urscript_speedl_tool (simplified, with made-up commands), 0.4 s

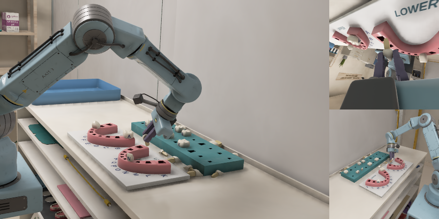R -33 374 1232, -55 81 23, 22 40 -89, 18. Base. Camera 471, 1 23 97, 100 -6 0

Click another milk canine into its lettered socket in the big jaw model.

speedl(in_tool([-0.084, 0.167, -0.027, -0.19, -0.37, 0.98]), a=5)
rq_move(255)
set_base([0.000, 0.000, 0.000])
